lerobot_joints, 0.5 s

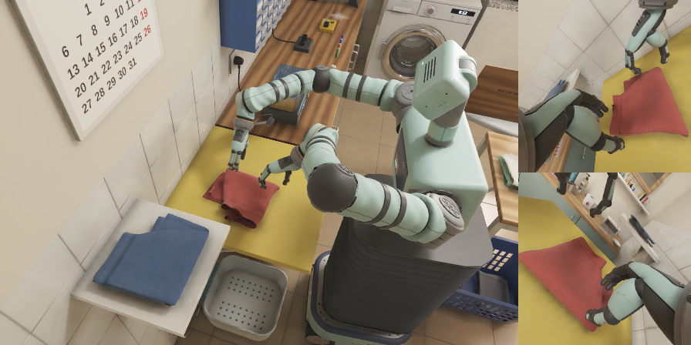R joints 85 41 -64 73 126 -67 -19, 587 -25 959, 1 9 -100, 19 98 9, 47, tips 13 10 104, 18 69 105, 4 69 105. L joints 125 48 -101 125 104 -101 157, 455 79 1014, 7 3 -100, -93 -37 -8, 50, tips 13 -8 105, 18 -71 105, 4 -71 105. Torso joints 218. Base. Camera 410 744 1810, 9 -65 -75, -98 -19 4
{"right_j1.pos": 85.1, "right_j2.pos": 41.1, "right_j3.pos": -63.9, "right_j4.pos": 73.2, "right_j5.pos": 125.6, "right_j6.pos": -67.5, "right_j7.pos": -18.7, "right_grip.pos": 58, "right_thumb_x.pos": 12.8, "right_thumb_y.pos": 9.6, "right_thumb_z.pos": 104.2, "right_index_x.pos": 17.6, "right_index_y.pos": 68.8, "right_index_z.pos": 105.1, "right_middle_x.pos": 3.6, "right_middle_y.pos": 69.1, "right_middle_z.pos": 104.9, "left_j1.pos": 125.5, "left_j2.pos": 48.1, "left_j3.pos": -101.3, "left_j4.pos": 124.9, "left_j5.pos": 104.1, "left_j6.pos": -101.5, "left_j7.pos": 157.0, "left_grip.pos": 62, "left_thumb_x.pos": 12.8, "left_thumb_y.pos": -8.2, "left_thumb_z.pos": 105.0, "left_index_x.pos": 17.7, "left_index_y.pos": -70.9, "left_index_z.pos": 105.5, "left_middle_x.pos": 3.5, "left_middle_y.pos": -70.9, "left_middle_z.pos": 105.0, "t1.pos": 218.0, "forward.pos": 0.0, "left.pos": 0.0, "turn_left.pos": 0.0}

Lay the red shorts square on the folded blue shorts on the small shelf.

{"right_j1.pos": 84.1, "right_j2.pos": 38.8, "right_j3.pos": -63.0, "right_j4.pos": 68.4, "right_j5.pos": 126.6, "right_j6.pos": -68.5, "right_j7.pos": -22.7, "right_grip.pos": 58, "right_thumb_x.pos": 13.0, "right_thumb_y.pos": 10.2, "right_thumb_z.pos": 104.2, "right_index_x.pos": 17.6, "right_index_y.pos": 68.5, "right_index_z.pos": 105.1, "right_middle_x.pos": 3.6, "right_middle_y.pos": 68.8, "right_middle_z.pos": 104.8, "left_j1.pos": 125.5, "left_j2.pos": 32.8, "left_j3.pos": -105.6, "left_j4.pos": 113.6, "left_j5.pos": 108.7, "left_j6.pos": -102.9, "left_j7.pos": 169.6, "left_grip.pos": 62, "left_thumb_x.pos": 13.0, "left_thumb_y.pos": -7.6, "left_thumb_z.pos": 104.7, "left_index_x.pos": 17.7, "left_index_y.pos": -70.7, "left_index_z.pos": 105.6, "left_middle_x.pos": 3.7, "left_middle_y.pos": -70.2, "left_middle_z.pos": 105.1, "t1.pos": 218.0, "forward.pos": 0.0, "left.pos": 0.0, "turn_left.pos": 0.0}
